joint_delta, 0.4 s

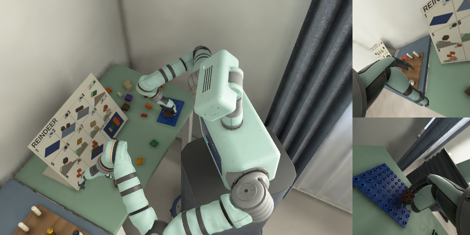R joints -27 59 12 122 135 -135 -79, 146 -409 40, 1 0 -100, -82 57 0, 26, tips 13 20 104, 17 58 105, 3 58 105. L joints 75 14 -48 95 77 -133 118, 518 -55 229, 0 0 -100, -100 0 0, 81, tips 13 10 103, 18 -89 104, 3 -89 105. Torso joints 220. Base. Camera 394 503 1303, -18 -56 -81, -95 30 0

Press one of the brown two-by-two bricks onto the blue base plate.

R501481490492478498491485t502526491i500482494m501491497
